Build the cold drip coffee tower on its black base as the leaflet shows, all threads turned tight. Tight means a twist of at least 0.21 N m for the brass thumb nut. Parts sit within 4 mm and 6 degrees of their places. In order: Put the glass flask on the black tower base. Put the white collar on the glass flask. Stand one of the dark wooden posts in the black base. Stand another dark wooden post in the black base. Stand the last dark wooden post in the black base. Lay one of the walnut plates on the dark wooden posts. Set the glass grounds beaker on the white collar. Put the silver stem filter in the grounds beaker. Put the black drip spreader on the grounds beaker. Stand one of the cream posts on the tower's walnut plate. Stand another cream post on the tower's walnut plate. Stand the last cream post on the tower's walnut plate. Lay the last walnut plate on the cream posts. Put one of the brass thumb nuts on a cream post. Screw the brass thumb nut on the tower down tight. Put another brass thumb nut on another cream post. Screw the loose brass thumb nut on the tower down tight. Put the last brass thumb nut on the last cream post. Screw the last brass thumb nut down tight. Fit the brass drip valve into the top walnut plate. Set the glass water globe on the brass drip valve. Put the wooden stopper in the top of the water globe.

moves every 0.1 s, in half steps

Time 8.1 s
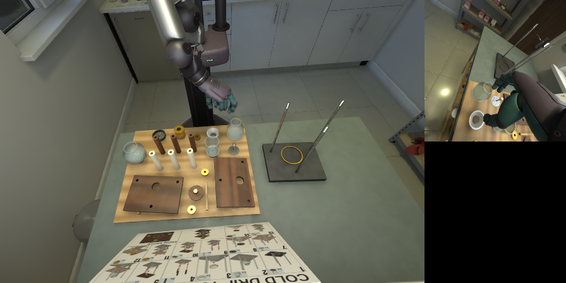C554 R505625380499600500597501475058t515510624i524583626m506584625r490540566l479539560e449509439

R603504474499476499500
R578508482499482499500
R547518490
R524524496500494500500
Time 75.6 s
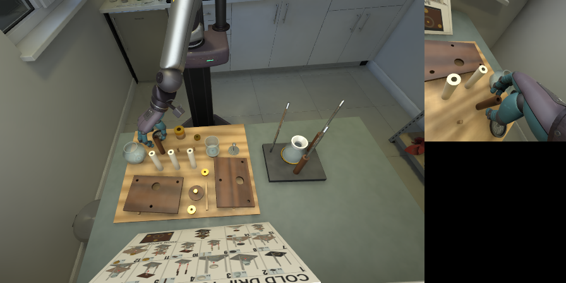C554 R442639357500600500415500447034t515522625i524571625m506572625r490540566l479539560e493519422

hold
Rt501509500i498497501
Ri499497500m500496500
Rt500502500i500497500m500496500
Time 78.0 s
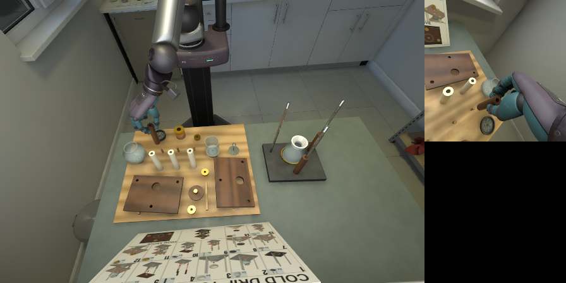C554 R442622357500600500415500447013t516531625i521559626m504558626r490540566l479539560e485509435

hold
hold
R518488501
R544474502499496499500
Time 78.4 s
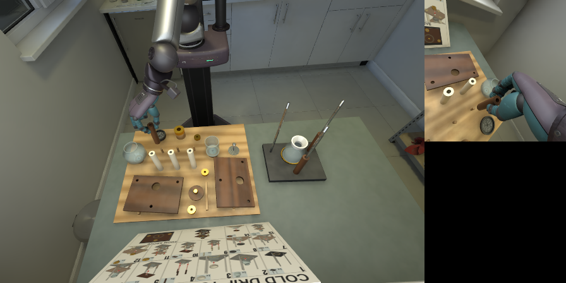C554 R443621357500600500415500447013t516531625i521559626m504558626r490540566l479539560e485508435

R578456499499492499500
R603444496499490499500
R619436495500490497500
R626432493500488497500
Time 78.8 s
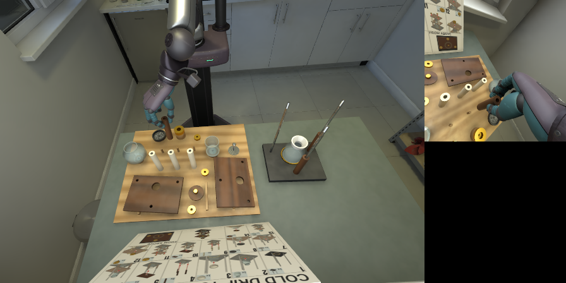C554 R459612356501600499418500443013t516531625i521559626m504558625r490540566l479539560e487505442

R627432495500488497500
R627430495500488497500
R630430495500488497500
R629430493500488497500
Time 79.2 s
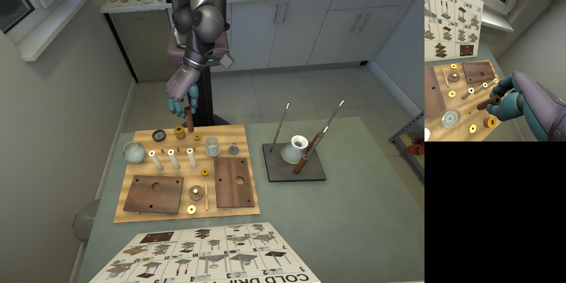C554 R480601355502600499422501438013t516531625i521559626m504558625r490540566l479539560e488503449

R629430493500488497500
R627430495500488497500
R627430495500488497500
R629430496500488497500
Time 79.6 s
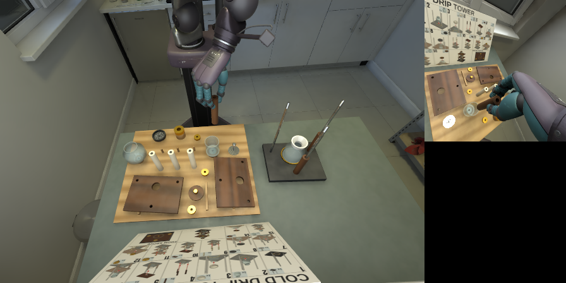C554 R501591353503600500426502433013t516531625i521559626m504558625r490540566l479539560e491503451

R627430495499488499500
R627430495500488497500
R626428496500488497500
R626430496500486497500
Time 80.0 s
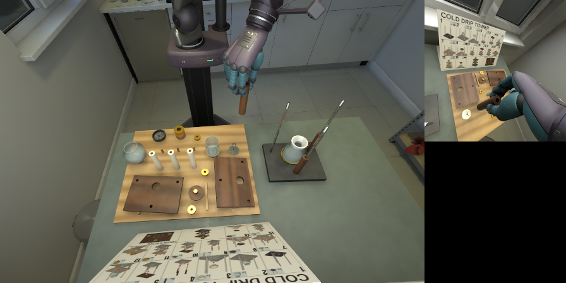C554 R521580352504600500430502428013t516531625i521559626m504558625r490540566l479539560e495504450

R626430496497486497500
R624432495497488497500
R616436495500488497500
R600444496500490497500
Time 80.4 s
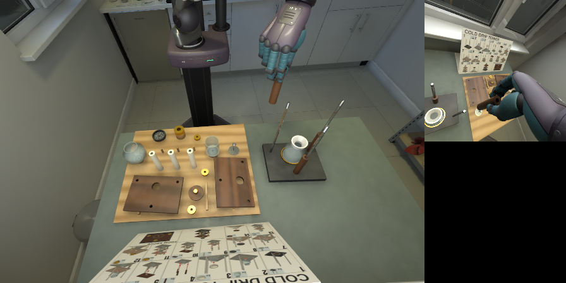C554 R539570351505600499435502424013t516531625i521559626m504558625r490540566l479539560e502508447

R578466499
R554488500
R527510502499498499500
R513522501
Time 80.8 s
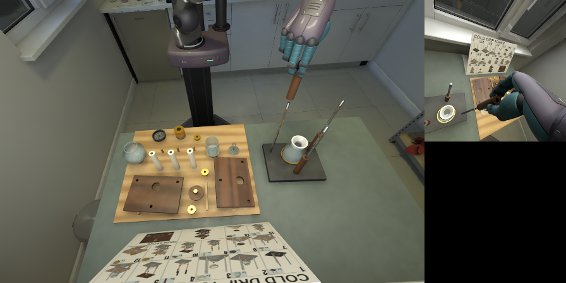C554 R550567350506600499438503422013t516531625i521559626m504558625r490540566l479539560e507511444

R501520501
hold
R497504503
hold
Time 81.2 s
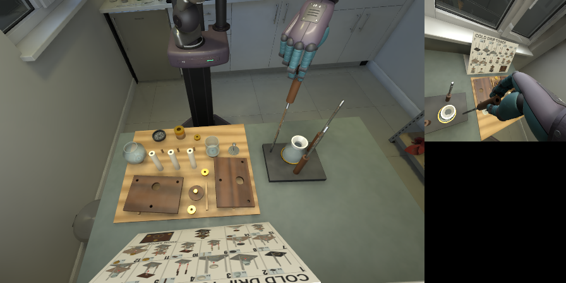C554 R550570350506600499438503422013t516531625i521559626m504558625r490540566l479539560e507511444

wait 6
R496500504
R496506504
R496510504
R497516503
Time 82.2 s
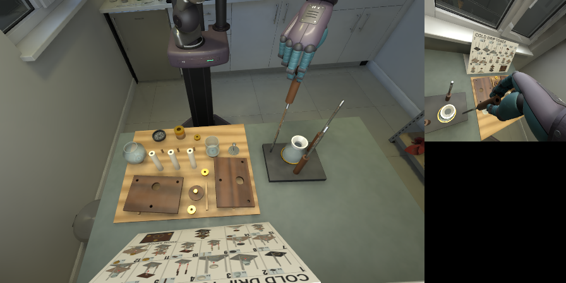C554 R550571351506600499438503422013t516531625i521559626m504558625r490540566l479539560e507511444

R499518501
R499522501
R497522503
R497524503
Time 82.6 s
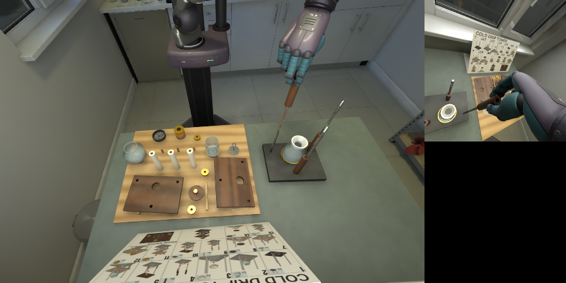C554 R550574351506600499438503422013t516531625i521559626m504558625r490540566l479539560e507511444

R497520503
R497518503
R497512503
hold
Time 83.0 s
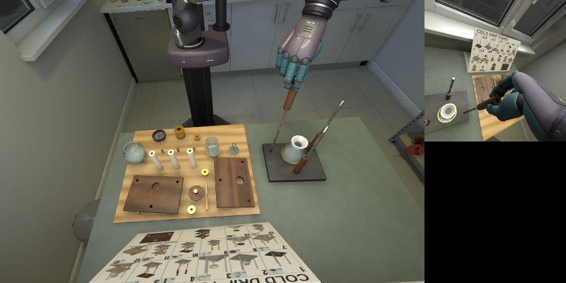C554 R550577351506600499438503422013t516531625i521559626m504558625r490540566l479539560e508511444

hold
hold
R497518503496500496500
R494538503493500490500
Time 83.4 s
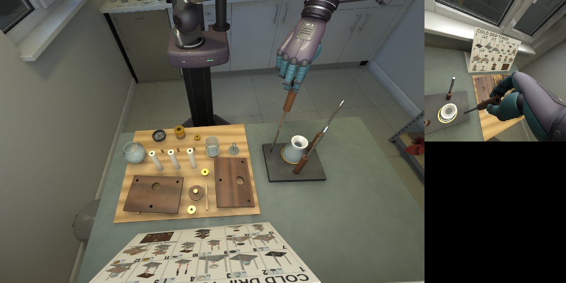C554 R550579351507600498438503422013t516531625i521559626m504558625r490540566l479539560e508511444

R493560504486500483500
R491570506480500474500
R493574507476500470500
R491578508475502469500
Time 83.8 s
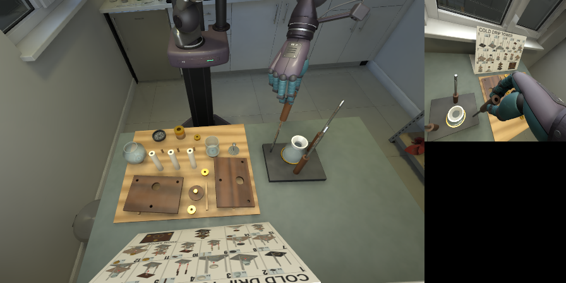C554 R550590351519597488438503421013t516530625i521559626m504558625r490540566l479539560e506509447

R493588507479502473500
R493602507485500479500e518510499
R496616507489500483500
R497626506490500487500
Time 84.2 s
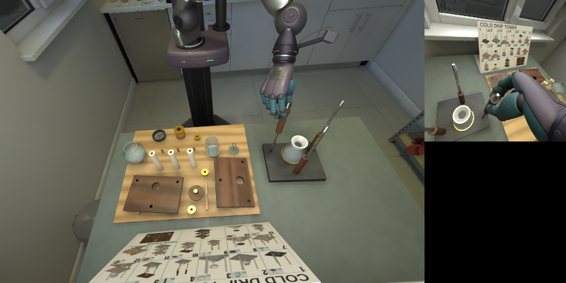C554 R550604351529593480438503422013t516530625i521559626m504558625r490540566l479539560e508510448

R497630506493500490500
R499628504
R497620503t499504498i500499499m499500500
R497608503t499506497m499501501
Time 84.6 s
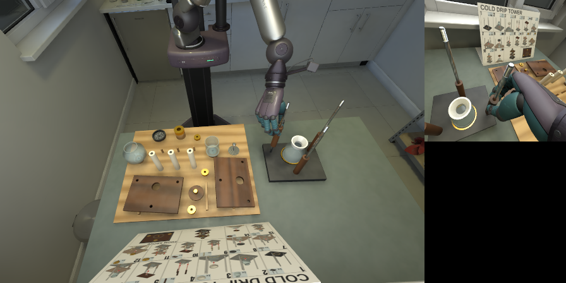C554 R550624351533592477438503421014t515530625i521559626m504558625r490540566l479539560e519518445

R497582503t499508497
R496558501t500510497i499497499m500499501
R497530503t501511497i499495499m501496500
R496514501t501511498m501494499
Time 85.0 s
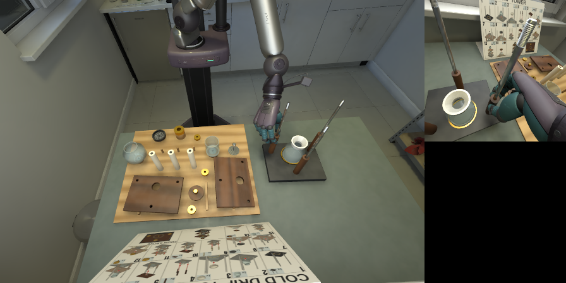C554 R550636351533591477438503421013t514532624i521560626m504560627r490540566l479539560e527525444

hold
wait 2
Rt500501500i500499500m500499499
hold
Rt500499500i500501500m500501500
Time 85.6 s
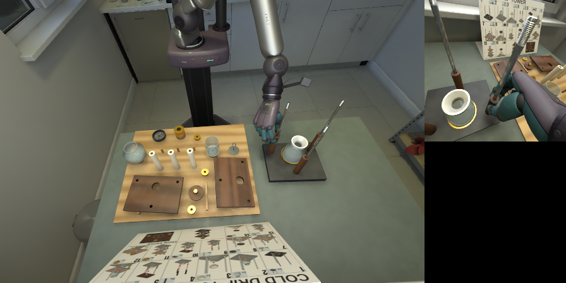C554 R549636351533591477438503421015t514530625i521560626m504560626r490540566l479539560e527525444

Rt500498500i499503500m500503501
Rt500496499i499505499m499505500
Rt500485499i500516499m500518499
Rt501475499i502525499m501524498
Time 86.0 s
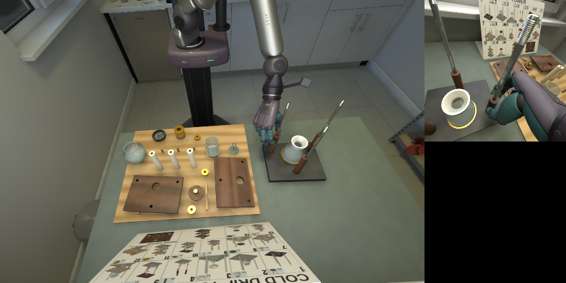C554 R549636351533592477438503421037t514520625i520572626m503573626r490540566l479539560e527525444

Rt501468500i502533500m502531499
Rt500479500i502521500m502523499
Rt500490499i502511499m502513499
hold
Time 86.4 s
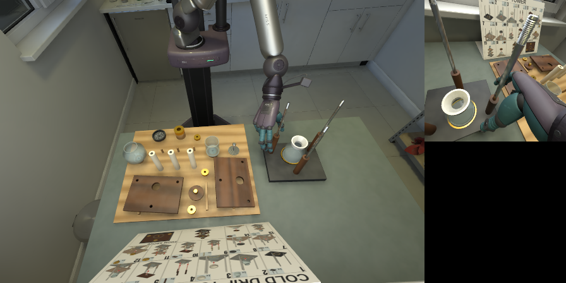C554 R549636351533591477438503421089t515494625i523598626m505599625r490540566l479539560e527525444

R499496501
R499492501
R499472501
R497444503
